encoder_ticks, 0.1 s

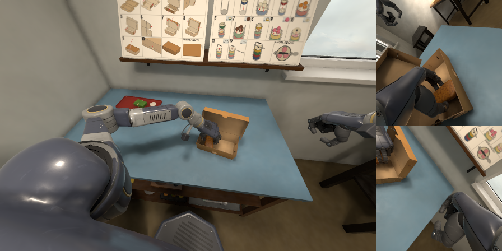R joints 59 90 -72 89 90 -71 -9, 551 -252 212, 5 -7 -100, 79 61 0, 10, tips 17 29 106, 18 65 108, 6 43 74, -10 40 66, -21 39 59. L joints 52 74 -97 95 94 -46 -48, 495 108 35, 21 -3 -98, -18 98 -7, 36, tips 16 -18 125, 24 -71 126, 6 -67 125, -10 -43 56, -22 -42 51. Torso joints 514. Base. Head 27 48. Camera 104 35 573, 60 30 -74, 45 -89 0
2720,3070,1231,3060,3074,1243,1942,10,17,29,106,18,65,108,6,43,74,-10,40,66,-21,39,59,2644,2893,945,3128,3113,1527,1505,36,16,-18,125,24,-71,126,6,-67,125,-10,-43,56,-22,-42,51,514,0,0,2048,2354,2593

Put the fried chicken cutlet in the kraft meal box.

2721,3070,1230,3060,3073,1244,1942,10,18,30,106,17,64,107,6,43,74,-10,40,66,-21,39,59,2635,2890,937,3109,3125,1530,1491,20,17,-27,123,23,-65,124,6,-63,124,-10,-43,56,-21,-41,51,514,0,0,2048,2353,2593
